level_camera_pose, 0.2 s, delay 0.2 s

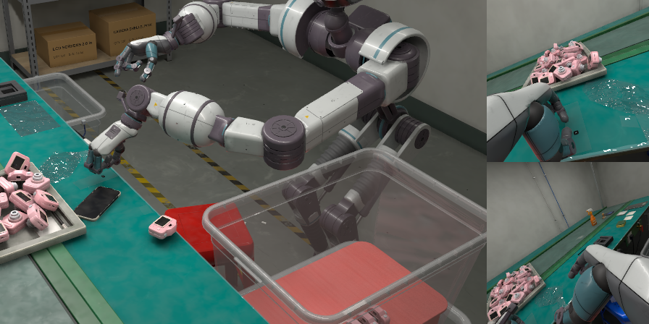R -318 889 1952, -27 55 -79, -95 0 33, 46, tips 21 13 154, 22 103 155, 8 54 93. L -368 1084 1676, -13 99 10, 66 1 75, 3, tips 24 -41 133, 27 -75 135, 9 -54 93. Camera 1114, 3 52 85, 100 -5 0
R420722738473555421405500533046t500500500i500500500m500500500 L408771669487599510566501575003t500500500i500500500m500500500

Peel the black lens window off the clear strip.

Rt499500500m500499500 L408772669487599510566501575003
